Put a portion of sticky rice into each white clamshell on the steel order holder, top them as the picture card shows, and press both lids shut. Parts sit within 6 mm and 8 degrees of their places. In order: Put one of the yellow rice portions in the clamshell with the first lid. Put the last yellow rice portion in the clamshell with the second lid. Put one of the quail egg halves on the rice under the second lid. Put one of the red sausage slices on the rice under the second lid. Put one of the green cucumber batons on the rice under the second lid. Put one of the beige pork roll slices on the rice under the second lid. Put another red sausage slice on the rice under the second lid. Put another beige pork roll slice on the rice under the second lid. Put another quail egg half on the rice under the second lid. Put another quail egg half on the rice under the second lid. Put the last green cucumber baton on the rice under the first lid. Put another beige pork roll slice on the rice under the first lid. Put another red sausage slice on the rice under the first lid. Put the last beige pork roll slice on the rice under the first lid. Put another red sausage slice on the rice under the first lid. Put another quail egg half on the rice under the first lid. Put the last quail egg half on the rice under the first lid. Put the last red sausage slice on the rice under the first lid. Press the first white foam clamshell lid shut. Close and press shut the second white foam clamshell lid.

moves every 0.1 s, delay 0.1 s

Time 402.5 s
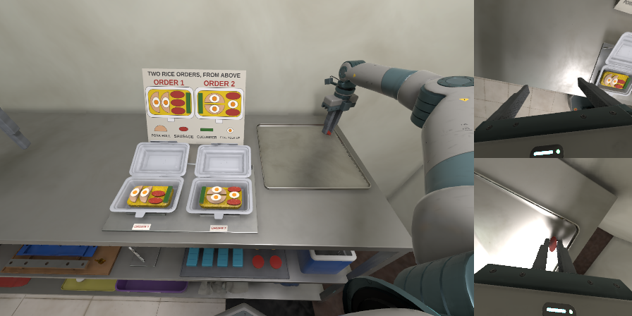C544 R602628426500600500595500533020e616549341 L351579333500600500594500533128e346530250 E481544

R443476469500488500500
R437480466500486500500
R434482465499486500500
R433483465499485500500
R432483464499485500500
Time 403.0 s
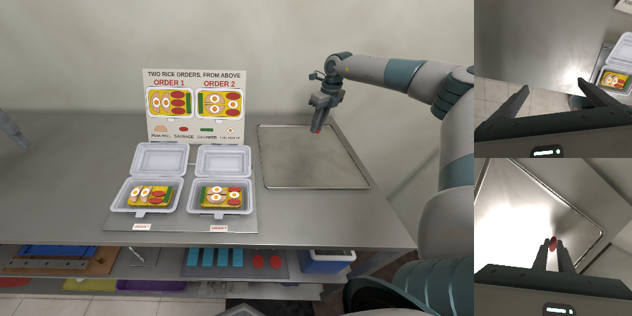C544 R583621416500600501589499546020e619544339 L351579333500600500594500533128e346530250 E481544

R432483464499485501500
R432483464499486501500e483486509
R432483464499486501500
R433484464499486501500
R433483464500485501500
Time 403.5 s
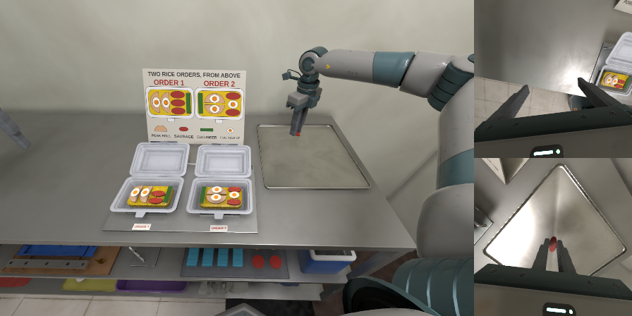C544 R556615402500600500578499563020e615539341 L351579333500600500594500533128e346530250 E481544

R433484465500485500500
R433485465500485500500
R433486465499486500500e459486518
R433488464499486501500e457485517
R432491464499486501500
